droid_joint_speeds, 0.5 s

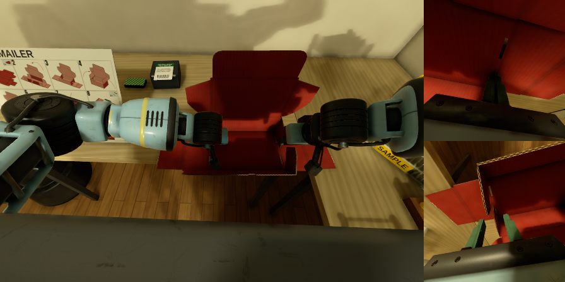R joints 127 50 -122 126 -124 62 -96, 476 -223 901, 43 2 -90, -5 100 -1, 40. L joints 98 16 -101 97 -134 77 -87, 519 26 818, 44 2 -90, -4 100 0, 3. Torso joints 435. Base. Head 2 56. Camera 169 3 1334, 56 2 -83, 4 -100 0

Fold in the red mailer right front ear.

[-0.26, -0.12, -0.10, -0.19, -0.31, -0.15, 0.18, 0.64, 0.01, 0.00, 0.00, 0.01, 0.00, 0.01, 0.00, 0.96, -0.002, 0.000, 0.000, 0.000, 0.00, 0.00]
